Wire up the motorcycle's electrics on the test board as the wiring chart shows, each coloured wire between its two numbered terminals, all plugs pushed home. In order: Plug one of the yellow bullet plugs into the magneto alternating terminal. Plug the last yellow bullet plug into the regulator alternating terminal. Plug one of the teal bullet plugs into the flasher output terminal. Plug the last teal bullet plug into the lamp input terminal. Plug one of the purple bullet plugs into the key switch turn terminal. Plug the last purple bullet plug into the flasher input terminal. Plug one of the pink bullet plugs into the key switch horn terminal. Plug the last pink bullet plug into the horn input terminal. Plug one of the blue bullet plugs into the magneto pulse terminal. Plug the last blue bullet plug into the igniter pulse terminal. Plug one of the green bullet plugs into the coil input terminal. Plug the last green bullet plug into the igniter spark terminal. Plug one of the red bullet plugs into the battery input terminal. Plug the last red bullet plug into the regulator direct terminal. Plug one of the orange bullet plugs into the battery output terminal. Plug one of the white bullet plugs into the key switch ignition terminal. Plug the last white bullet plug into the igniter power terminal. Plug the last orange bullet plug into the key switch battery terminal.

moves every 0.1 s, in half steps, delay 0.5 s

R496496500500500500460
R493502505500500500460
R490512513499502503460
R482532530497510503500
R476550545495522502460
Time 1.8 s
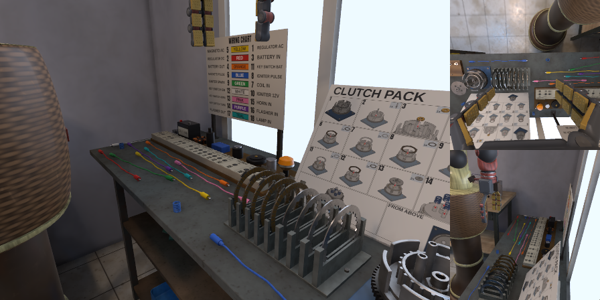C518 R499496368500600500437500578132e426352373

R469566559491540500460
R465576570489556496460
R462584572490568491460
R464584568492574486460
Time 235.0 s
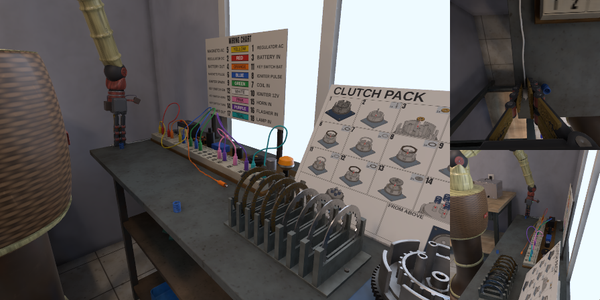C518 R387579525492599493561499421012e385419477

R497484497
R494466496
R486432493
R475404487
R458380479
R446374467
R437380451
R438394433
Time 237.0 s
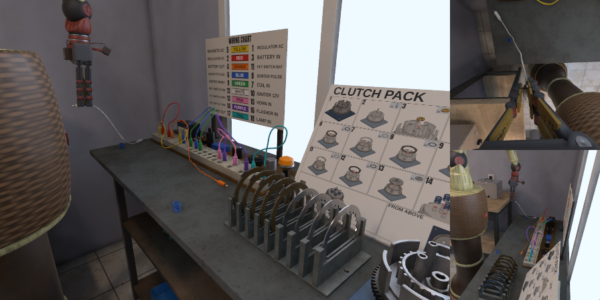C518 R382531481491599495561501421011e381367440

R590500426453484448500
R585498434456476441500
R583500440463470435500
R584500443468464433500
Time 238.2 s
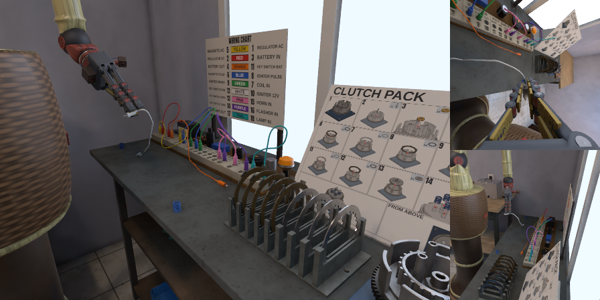C518 R437531434569559459540421453011e386386447

R554544559587472494500
R546546569588472501500
R545550578580474504500
R550556579570478504500
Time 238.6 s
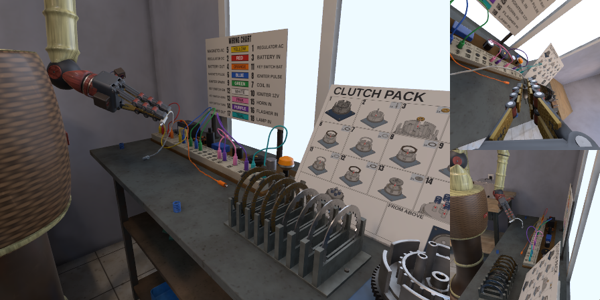C518 R457536430592537489525421444011e396406445

R554556572552484503500
R554554559534488503500
R543542538518494501500
R528530518e532538512
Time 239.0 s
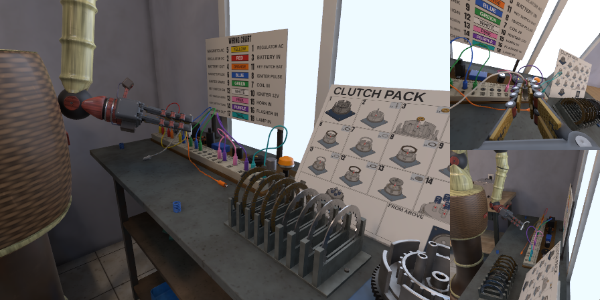C518 R470546441594526524532462414011e412424435

R512514508503498501500
hold
hold
hold
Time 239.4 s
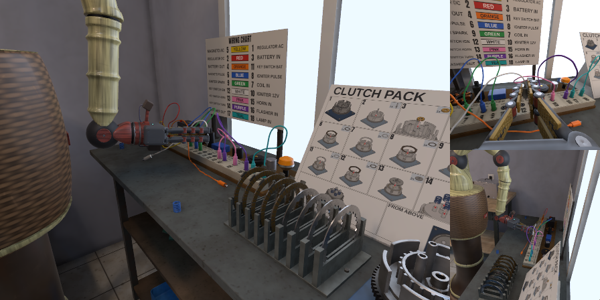C518 R481557456590514541542496409011e422443431

hold
hold
hold
hold
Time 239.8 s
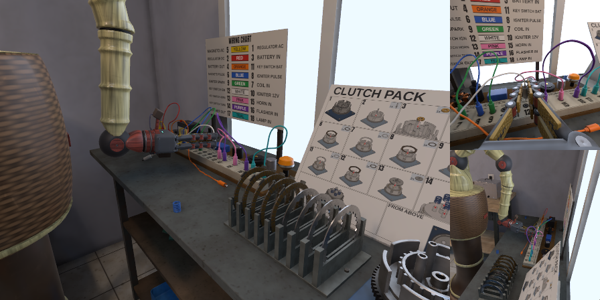C518 R484562459589513543544499410011e426448432

R498502496
R498508496
R500512496
R501514497
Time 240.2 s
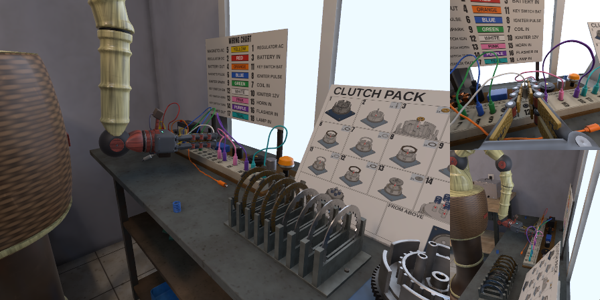C518 R484562459589513543544499410011e426448432

R498512496
R499508498
R499508498
R499510498
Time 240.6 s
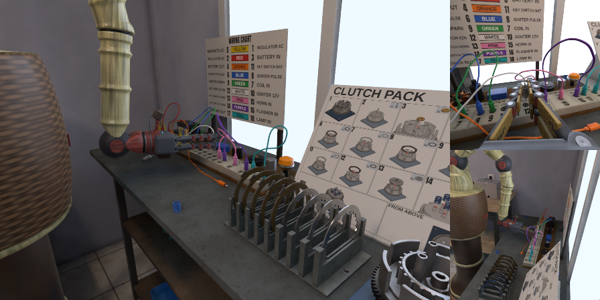C518 R484563458589513543544499410011e426450432

R498512496
R498514495
R497516493
R495518493
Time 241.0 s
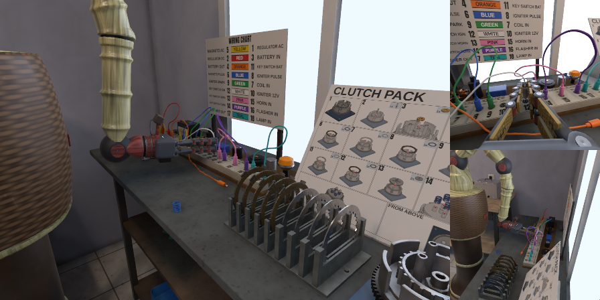C518 R484566458589513543544499410011e426453432

R495518493
R495514493
hold
hold
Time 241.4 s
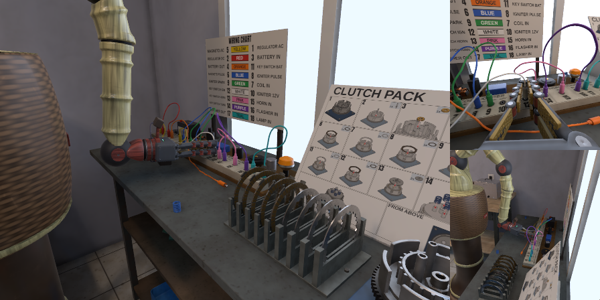C518 R484568458589511543544499410011e426455433

R498506495
R498502496
R498502496498500505500
R498502496
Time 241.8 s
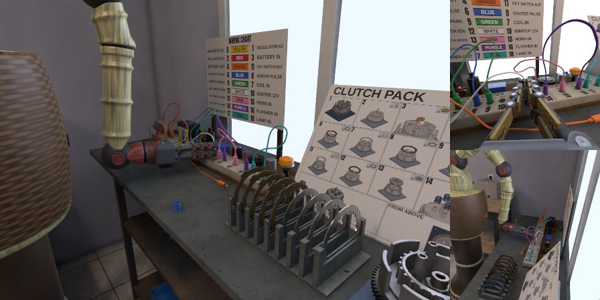C518 R484569458589510543544499410011e426458433

hold
hold
R499496498500500500500
hold
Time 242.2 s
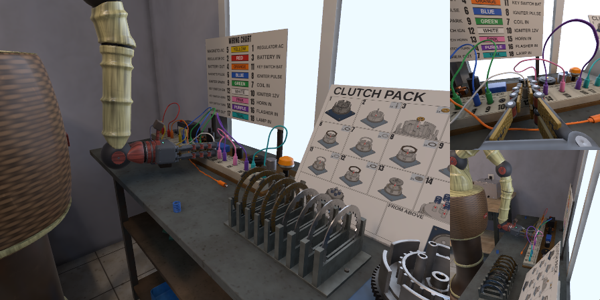C518 R484569458589511543544499410011e426457433

hold
hold
R499496498502500499510
R499496498502500499505
hold
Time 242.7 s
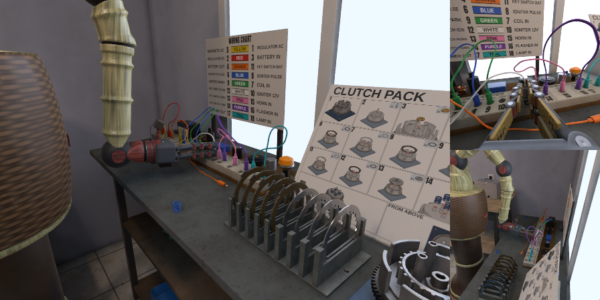C518 R484569458589512543544499410011e426456433

hold
hold
hold
R495498493499500503500
R483498486
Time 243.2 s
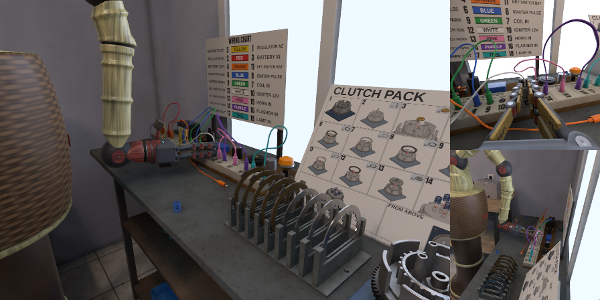C518 R484569458589512543543499410011e426456433

R463492479496500502500
R440480472489500500500
R424470470475502498504
R415464472456506495500
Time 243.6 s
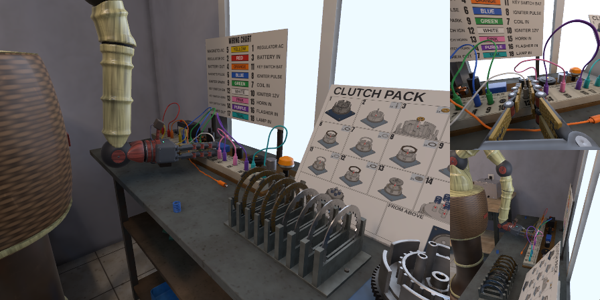C518 R484569459589512543544499410016e426456433

R420462478436512493500
R432464489421522493500
R441466500417530500500
R448470510422538512500
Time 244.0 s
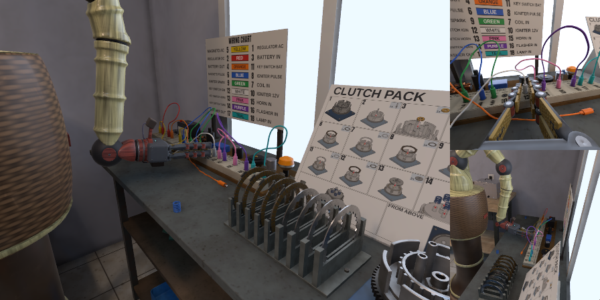C518 R478567455589515543544496410016e423453434

R450474515436546528500
R452480521455552542500
R452484525473554553500
R456488528490554561500
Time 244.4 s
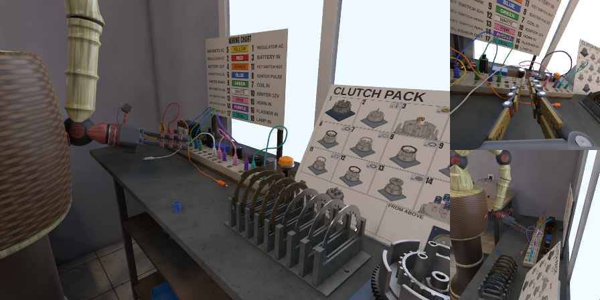C518 R462560450593526527536459417020e404439447

R459490531503552566500
R460494533515548570500
R459494536526542569500
R459496540535538565500
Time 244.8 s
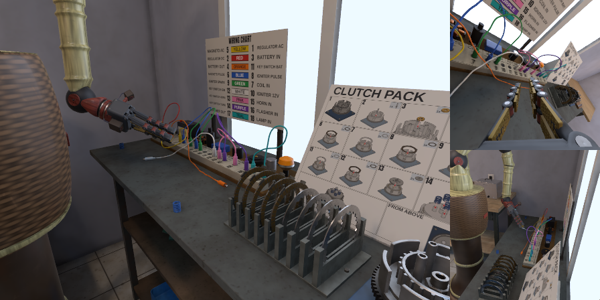C518 R452555453588544485525429434020e389420459

R459500540541534558500
R461510541541526548500
R465518539539522540500
R466530537536518532500
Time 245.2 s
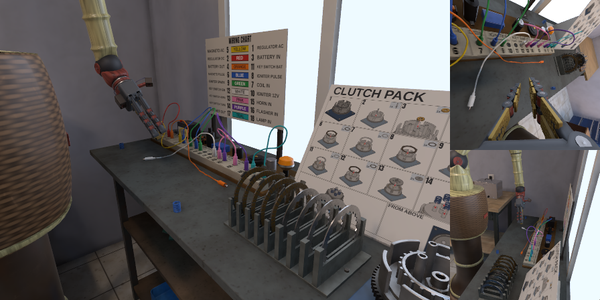C518 R442554459551575459529440426020e397401458

R470544535533514525500
R476550530524508516500
R486544517515504509500
R495528509
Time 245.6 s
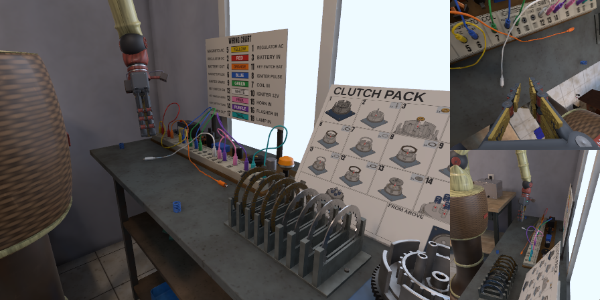C518 R434555467509596475528473408020e410390452

hold
hold
hold
hold
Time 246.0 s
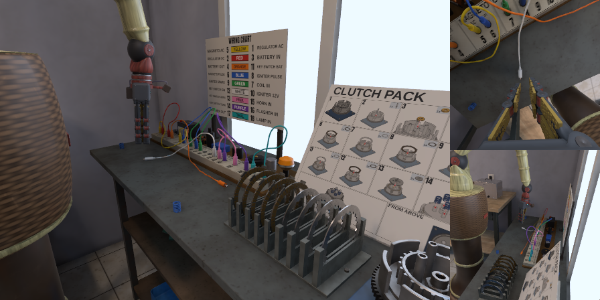C518 R427564475491599494521497402020e417394451

R510506502
R521516504
R531532506500502500500
R533542505
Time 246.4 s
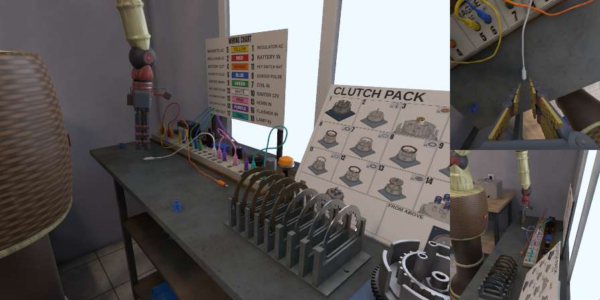C518 R427568476489599497521500402020e418398452

R526542504501502497500
R512534501
R501520497
R498510496
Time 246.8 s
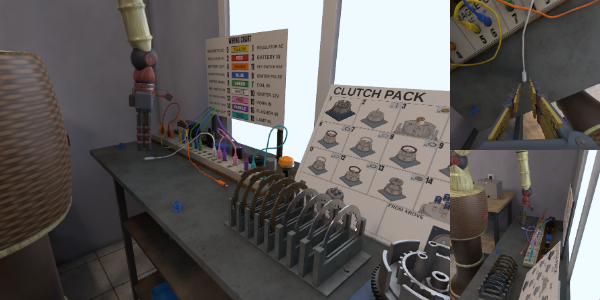C518 R429569477489599498521500402020e420400452

hold
hold
hold
R499502498501500502480
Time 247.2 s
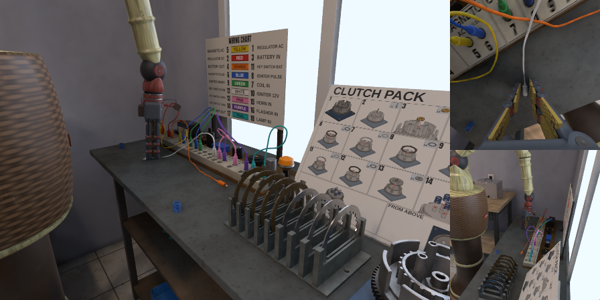C518 R434578478489599497519500402020e424408455

hold
hold
hold
hold
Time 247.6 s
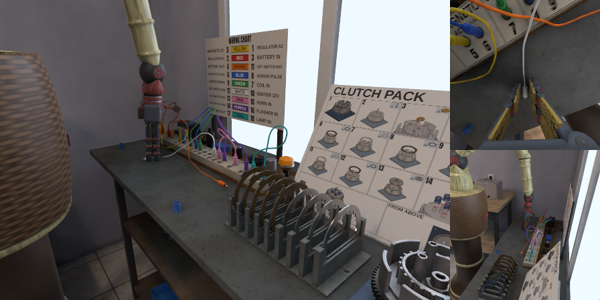C518 R434579478490600498519500402020e424409455

hold
hold
hold
hold
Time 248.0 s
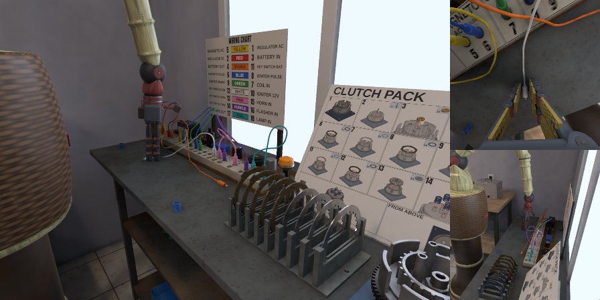C518 R434579478490599498519500402020e424409455

hold
R499486498
R501470497500500500500
R508444492492496497500
